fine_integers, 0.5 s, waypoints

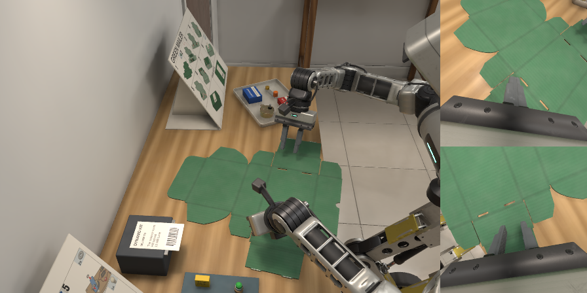R 448 -142 904, 12 32 -94, 94 -33 1, 30. L 522 143 897, 28 -57 -77, -88 -47 2, 0. Base. Camera 523 795 1688, 11 -76 -64, -99 -12 -3
44811,-14164,90377,-23733,-16897,-4287,3035,52171,14274,89733,22852,-13553,8005,0,0,0,0

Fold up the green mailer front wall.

36493,-6590,91620,-23917,-19729,-2818,4035,47073,6819,90828,17177,-17725,6912,0,2,0,-2
